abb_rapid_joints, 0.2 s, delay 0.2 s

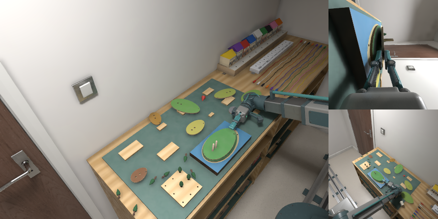R joints 8 67 73 72 -100 102 -24, 571 149 893, -13 99 -7, 0 7 100, 5. Torso joints 659. Base. Camera 247 843 1696, 56 -48 -68, -69 -72 -7
MoveAbsJ [7.9,66.7,73.2,71.8,-100.1,102.4,-24.2], vmax, fine, tool0;
g_MoveTo 5.4;
Set_torso [658.8];
Set_base [0.0,0.0,0.0];

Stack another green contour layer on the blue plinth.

MoveAbsJ [7.9,66.7,73.3,71.8,-100.2,102.4,-24.2], vmax, fine, tool0;
g_MoveTo 20.4;
